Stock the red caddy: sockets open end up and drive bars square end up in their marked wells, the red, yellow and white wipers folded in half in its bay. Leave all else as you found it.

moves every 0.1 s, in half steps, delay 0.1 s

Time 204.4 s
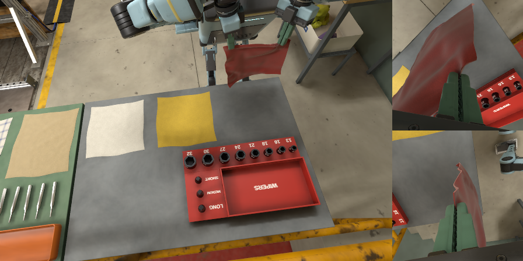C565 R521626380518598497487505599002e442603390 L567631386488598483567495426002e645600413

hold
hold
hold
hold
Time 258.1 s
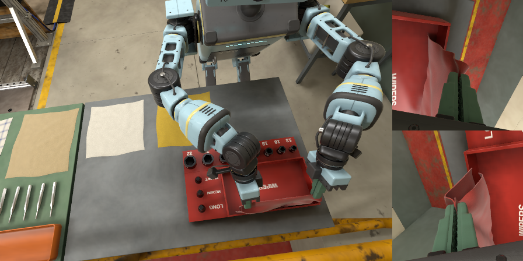C565 R527663255515584447489554583003e468627340 L580663262499584445510446417002e619625358

R493524515506500501500 L501524516506500501500
R494526521510500502500 L502526521510500502500
R493528525510502502500 L502528525510498502500
R493530527509502504500 L499530526510498500500
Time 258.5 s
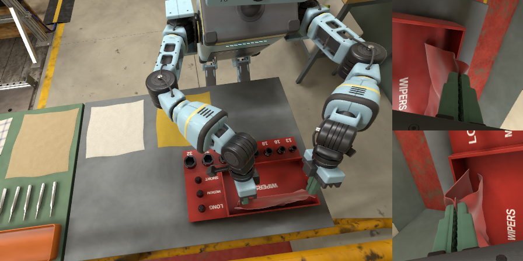C565 R526669260514587453489549586003e465629340 L580669267498587450511451414002e623628359

R493530527511500504500 L499530528510500500500
R493530527512500502500 L499530528510500502500
R493530527510500502500 L501530527510500502500
R493528527510500502500 L501530527510500500500
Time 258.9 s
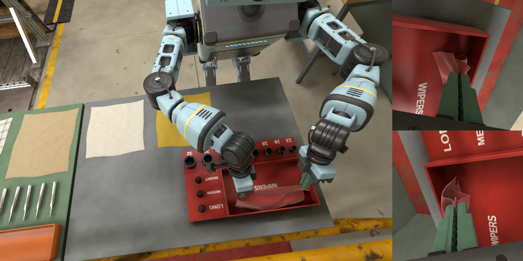C565 R526675265513590458488543590003e463631340 L579675272497590456511456411002e625629359

R493528529510502502500e487500502 L499530528512498500500
R493530529510502502500 L499530528512498500500
R493528527512500502500 L501528527510500500500
R493526525512500502500 L501528527510500500500
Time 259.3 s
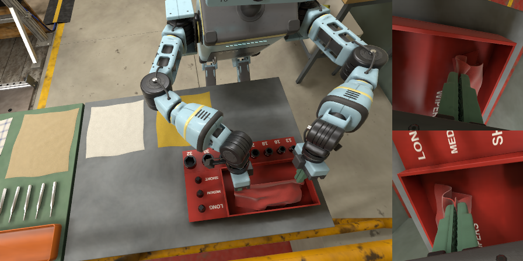C565 R525681271512593465488537592003e461632340 L578681278497593463512463408002e627631359

R494524523508500501500 L499526526508500501500
R494522523506500501500 L500522524506500501500e513502504
R495520526506500501500 L502520525506498499500e509496504
R493520525508502501500 L502518525508498499500e506502501
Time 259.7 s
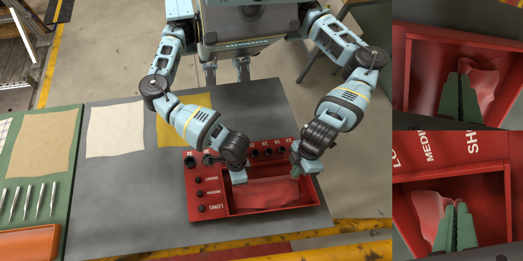C565 R524686276512595470488531594003e459634341 L577686283496595468512468406002e629633360

R494520523508502501500 L500518522
R495518519506500503500 L500518520506500501500
R496510511 L502510513
R495504505502500500500
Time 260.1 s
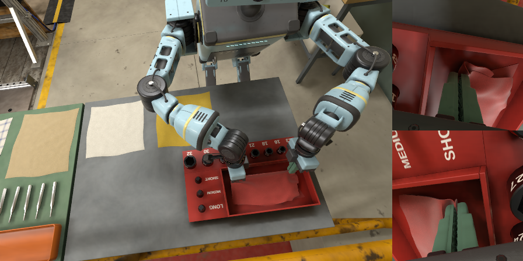C565 R524689281511596474488527595003e457635341 L577690288495596472512472405002e631634361

R496502501
hold
R498500500500500502513 L504504503502500498514
hold
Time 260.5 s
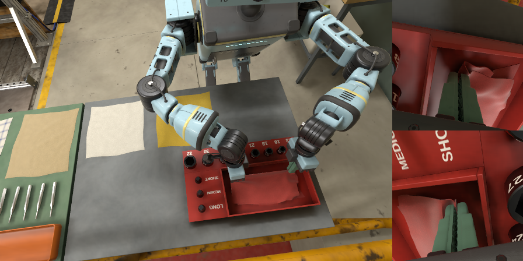C565 R524689281511596475488527596005e456635341 L577690288495596472512472405002e631634361

hold
hold
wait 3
R500496500 L500496500
R500490498 L500490500502500500500
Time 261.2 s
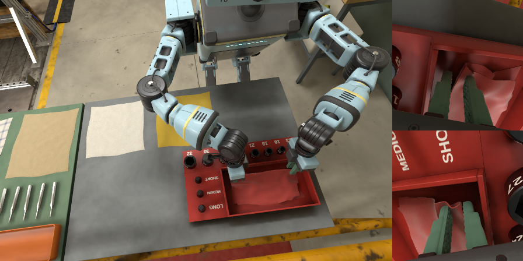C565 R523689281511596474487527596016e456635341 L577690288496596473512473404016e631634361

R500484500502502500500 L500482502
R501480504 L499478506
R501474508 L501474508502500500500
R499472508502500500500 L499472508
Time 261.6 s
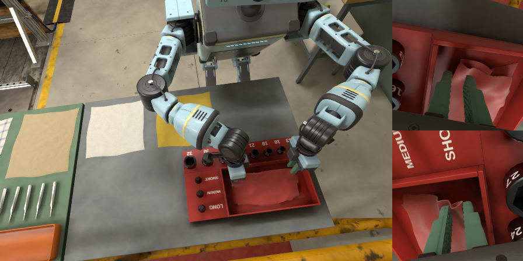C565 R523686281510596475488526596016e457634341 L577687289496596473512474404016e631633361

R499472508 L499472508
R499472508 L499474508502500500500
R499470508502500500500 L501470508
R498468510504500501500 L499468508504500499500
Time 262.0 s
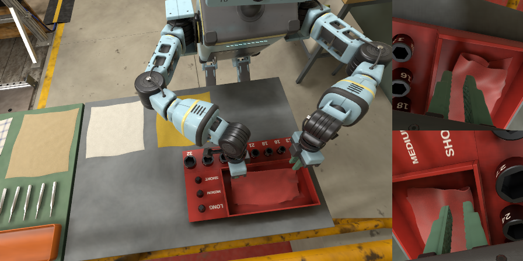C565 R523680283510597476488525596016e456631342 L577681290495597475512476404016e631630361

R500464510506500501500 L498464510506500499500
R500462510506500501500 L496462509506500501500
R500466510506500501500 L498466510
R499474508 L501474508504500501500
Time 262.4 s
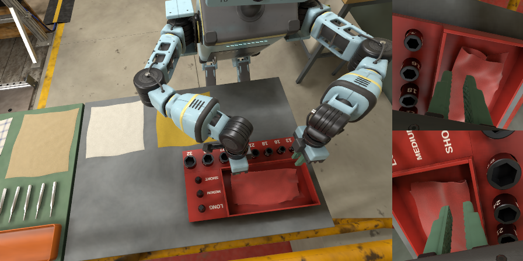C565 R523672285510597479488522597016e457627342 L577673292495598478512479403016e630626362

R499484504 L501484504
hold
hold
hold
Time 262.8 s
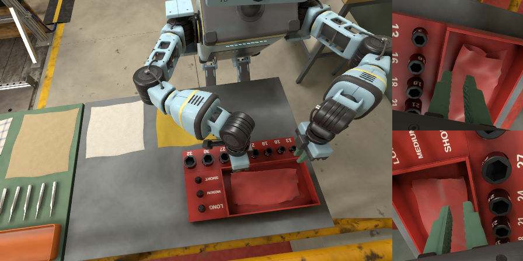C565 R523668286509598481488520597016e457625342 L577669293495598480512481403016e630624362

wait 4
R499500518502500500520 L499500516502500500520
R500500536504500501500 L498500532
R499500551506500501500 L499500549504500499500
R497500562508500501500 L499500563506502499500
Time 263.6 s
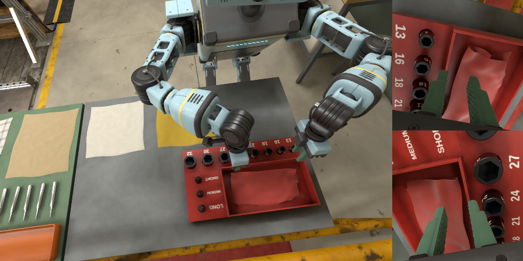C565 R523668290509598482488519598035e455625343 L576669297495598481512482403033e632624363

R496500577508500501500e467490512 L498500577508502501500
R497500587508500501500 L497500587510500502500
R498500593510500502500 L498500591510500500500e535488522
R498502593512500502500 L498504591510500500500
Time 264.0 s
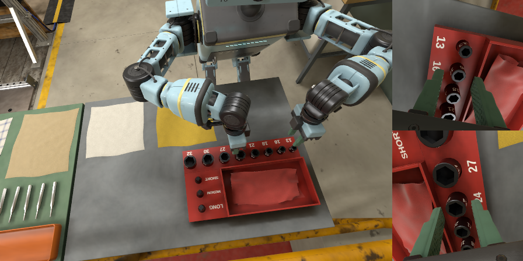C565 R522668306508599487488514598036e449624345 L576669313495599486512487402036e640623367

R496510593512500502500 L498512591510502500500
R496520589510502502500 L496520589510502502500
R497530585510502502500 L497528583510500502500
R498532579510500502500e489504504 L498532577508500499500
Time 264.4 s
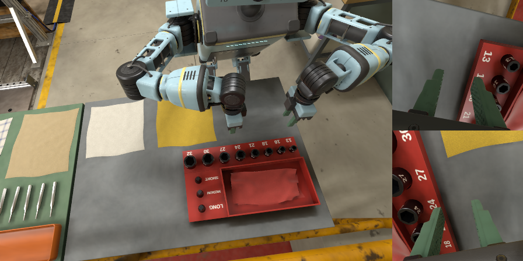C565 R522671327507600494489507599036e444624347 L575671333494600493511493401036e648623371

R498528567508500501500 L498530567508500499500
R498522555506500501500 L498524555506502501500e513506508
R499518540 L499516538504502501500e509498508
R499514528504500501500 L499512526504500501500
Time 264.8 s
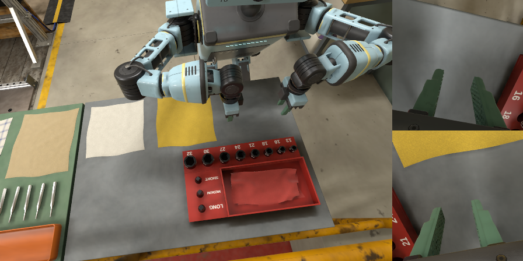C565 R521677342506600499489501599036e442625347 L575678348494600498510498401036e651625374

R500506514 L500506514
hold
R500500500 L500500500
hold
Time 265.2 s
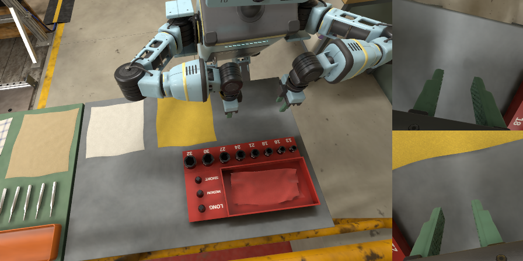C565 R521679346506600501489500599036e442626347 L575679352494600499510500401036e652625374

hold
B499498500
B499494500
B499490500
B498485500
B498481500
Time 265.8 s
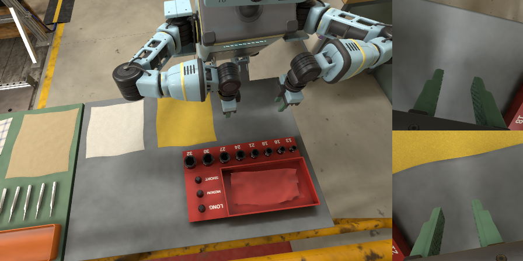C565 R519678346506600501489500599036e439626347 L573679352494600499510500401036e650625374

B497478500
B497475500
B497472500
B496469500
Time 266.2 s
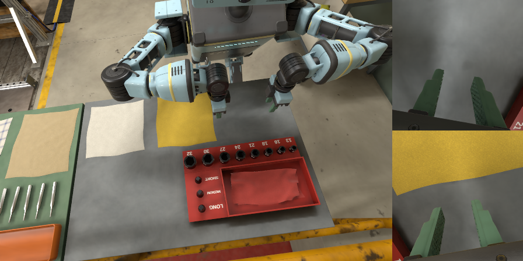C565 R509679346506600501489500599036e430626347 L563679352494600499510500401036e640625374

B496467500
B496465500
B496464500
B496463500
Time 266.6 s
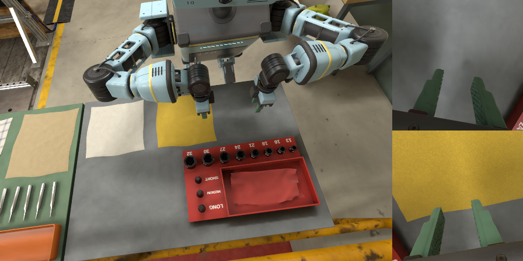C565 R495678345506600501489500599036e415626347 L548679352494600499510500401036e626625374

B495463500
B495463500
B496464500
B496465500
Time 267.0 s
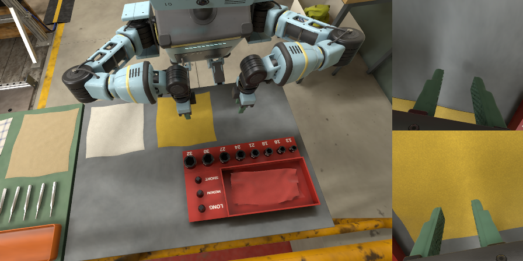C565 R478679345506600501489500599036e398627347 L532679352494600499510500401036e609625374

B496467500
B496469500
B496471500
B497474500
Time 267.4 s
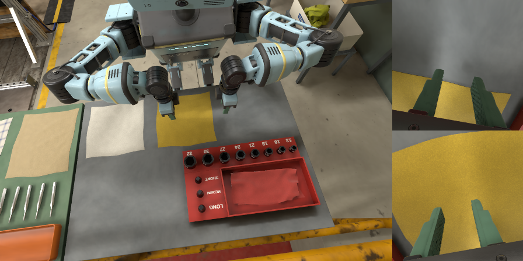C565 R463679345506600501489500599036e383627347 L517679352494600499510500401036e594625374

B498477500
B498480500
B498484500
B498488500
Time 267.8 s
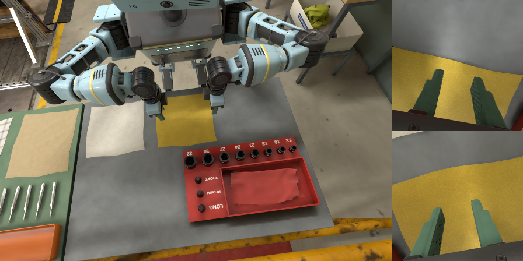C565 R451679345506600501489500599036e371627347 L505679351494600499510500401036e582625374

B499493500
B500497500
hold
hold
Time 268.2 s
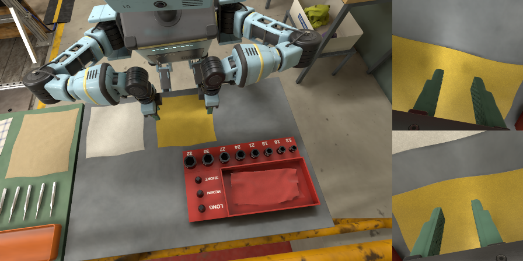C565 R448679345506600501489500599036e369627347 L502679352494600499510500401036e580625374

hold
hold
R500508500 L498516500
R498514500 L496532499
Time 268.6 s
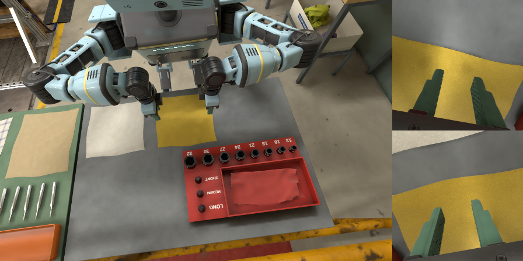C565 R449679345506600501489500599036e369627347 L502680351494600499510500401036e580626374

R498518500 L496540499
R498518500498502500500 L496540499
R498518500 L498534502
R498518502 L498524502
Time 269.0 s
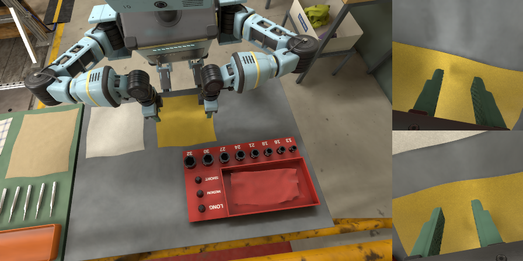C565 R448683345506600500490500599036e368628347 L501688351494600500510500401036e579630372

R500516500 L500518500
R500512500 L500518500
R500508500 L500516498
R500506500 L500516498
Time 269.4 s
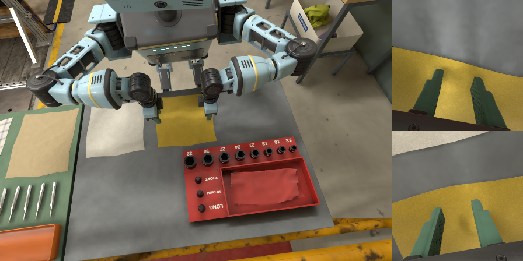C565 R448686345506600500490500599036e368630346 L501692352494600500510500401036e579633372

R500504500 L500516500
R500504500 L500514500
L500512500
hold
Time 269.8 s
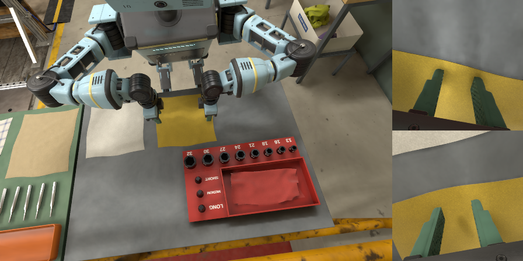C565 R448687345506600500490501599036e368631346 L501694351494600499510500401036e579634372

hold
L500512500500500500500
L500512500500500500490
L500512500500500500490
L500512500498500500490
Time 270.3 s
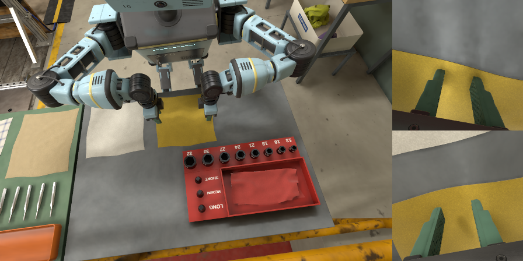C565 R448687345506600500490500599036e368631346 L501694352494600500510501401028e579634372

L500512498498500500490
L501512496500500500490
L501512496500500502490
L502512498500500502491
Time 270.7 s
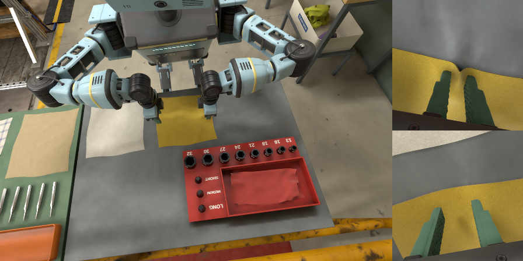C565 R448687345506600500490500599036e368631346 L501694352494600500510501401014e579634372

L502512498500500500493
L502512498500500498494
hold
L502512500500500500500
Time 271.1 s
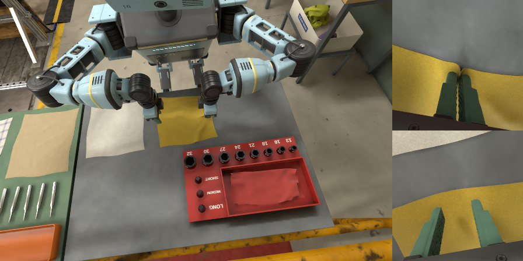C565 R448687345506600500490500599036e368631346 L501694351494600500510500401005e579634371

hold
hold
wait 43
R504514499 L502506500
R506524499 L502500500e498494500
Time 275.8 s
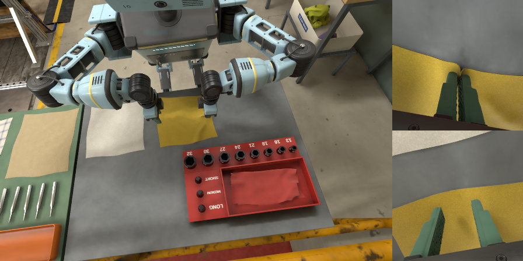C565 R448687345506600500490500599036e368631346 L501694352494600500510500401004e579634372

R506524501 L502494498e502486502
R504518501 L500490500e502488502
R502516500 L500492500e498498500
R500518500 L500498500
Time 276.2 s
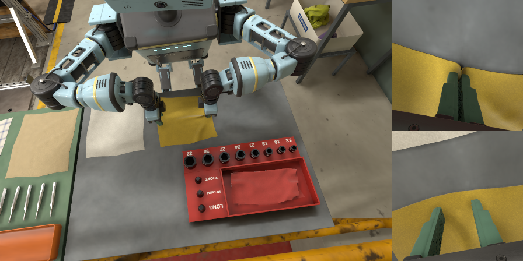C565 R449691345506600500490500599036e369633345 L501693351494600500510500401003e579632372

R500518500 L500496498
R500514500
hold
R500512500
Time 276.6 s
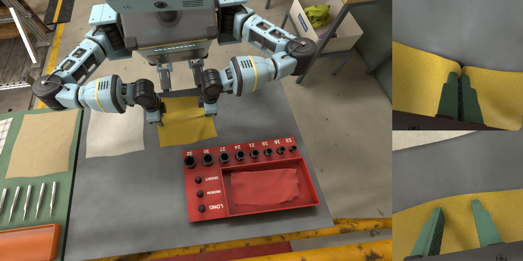C565 R449694345506600500490501599036e369635345 L501692351494600500510500401003e579632372

hold
hold
R500512500500500500490 L500500500
R500512500500500500490
R500512500500500500490
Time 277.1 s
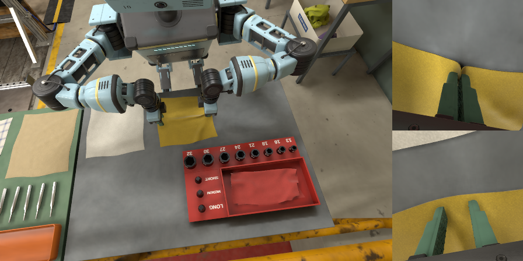C565 R449694345506600499490501599028e370635345 L501692352494600500510500401003e579632372

R500512498500500500490
R500512498500500498490
R500512498500500498490
R500514498500500500491
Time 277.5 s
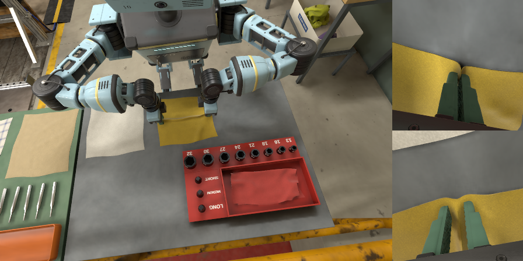C565 R449694345506600500490501599014e369635345 L501692352494600500510500401003e579632372

R498514498500500500493
R498514498500500500495
hold
hold
R498500498 L500490498
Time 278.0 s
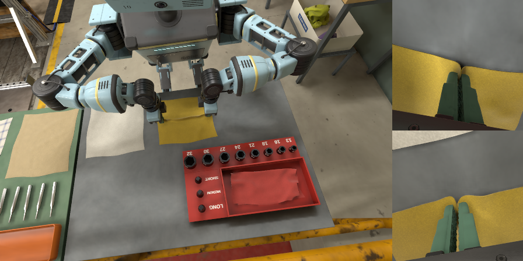C565 R449694345506600499490501599005e369635345 L501692352494600500510500401003e579632372

R498488498502500500490e500484502 L500480498
R500476500e500482502 L500474500
R500468500e502480502 L500474502
R498468500e502484502 L500476502
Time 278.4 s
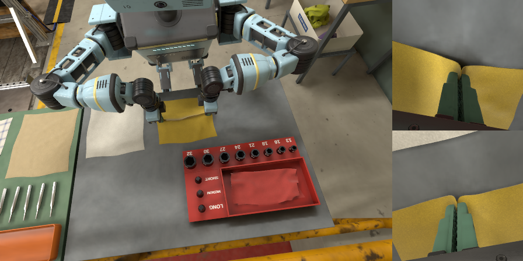C565 R449691345506600500490500599003e369633346 L501688351494600500510500401003e579630372

R498468498e502486502 L500474500
R500472500502500500500e500484502 L500476500
R500476500e500484502 L500480500
R500486500e502494500 L500490500
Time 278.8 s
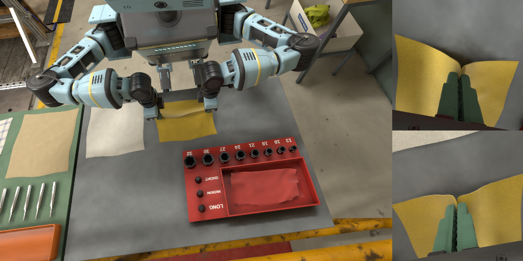C565 R449684345506600501490500599003e369629346 L501683352494600500510500401003e579627373

hold
hold
hold
R500486500 L500486500498500500500
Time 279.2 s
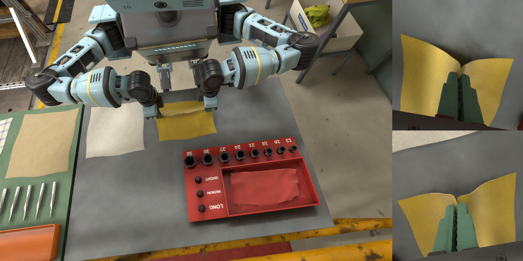C565 R449682345506600501490499599003e369628346 L501681352494600500510500401003e579627373

R500468498498500500500 L500472498
R500456498 L500462500498500500500
R500452498498498502500 L500458500496498499500
R501450496496498501500 L500454498
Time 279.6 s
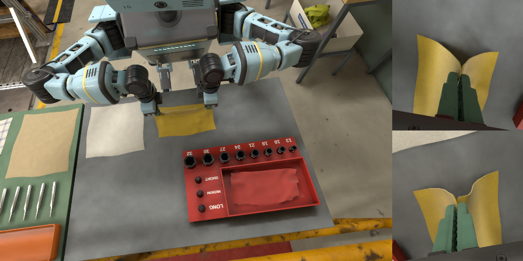C565 R449675345506600500490501599003e369626347 L501675351494600498510499401003e579624373

R501450496 L500452498498500500500
R501450494496500499500 L501452496496500499500e497470508
R502450490496498499500 L501452492e498466510
R502452486494498499500 L502452486496498499500e495476505
